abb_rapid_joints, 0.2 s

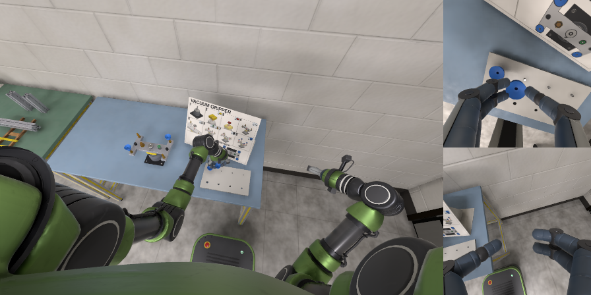R joints 35 -12 137 52 -102 75, 443 -331 331, 59 -13 -80, -20 -98 1, 44, tips 0 -31 129, 12 30 131, -12 30 131. L joints -8 7 83 35 -77 107, 516 105 85, -1 5 -100, 23 -97 -5, 23, tips 0 21 144, 12 -20 146, -12 -20 146. Torso joints 828. Base. Camera 100 11 969, 51 9 -85, 18 -98 0
T_ROB_R: MoveAbsJ [34.9,-12.1,136.9,51.9,-101.9,75.0], vmax, fine, tool0;
T_ROB_R: g_MoveTo 43.8;
T_ROB_R: Set_thumb [0.0,-30.9,129.3];
T_ROB_R: Set_index [11.5,29.9,130.8];
T_ROB_R: Set_middle [-11.5,30.1,131.0];
T_ROB_L: MoveAbsJ [-7.7,6.9,82.8,35.5,-77.2,106.6], vmax, fine, tool0;
T_ROB_L: g_MoveTo 23.5;
T_ROB_L: Set_thumb [0.0,20.9,143.5];
T_ROB_L: Set_index [11.5,-19.6,146.2];
T_ROB_L: Set_middle [-11.5,-19.7,145.9];
Set_torso [828.2];
Set_base [0.0,0.0,0.0];

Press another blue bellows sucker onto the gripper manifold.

T_ROB_R: MoveAbsJ [34.9,-12.1,136.9,51.9,-101.8,75.0], vmax, fine, tool0;
T_ROB_R: g_MoveTo 43.7;
T_ROB_R: Set_thumb [0.0,-30.7,129.2];
T_ROB_R: Set_index [11.5,30.0,130.8];
T_ROB_R: Set_middle [-11.5,30.2,131.0];
T_ROB_L: MoveAbsJ [0.6,4.8,90.7,35.0,-82.7,109.9], vmax, fine, tool0;
T_ROB_L: g_MoveTo 8.9;
T_ROB_L: Set_thumb [0.0,-4.7,132.3];
T_ROB_L: Set_index [11.5,1.8,136.8];
T_ROB_L: Set_middle [-11.5,0.7,137.5];
Set_base [-0.1,0.0,0.0];
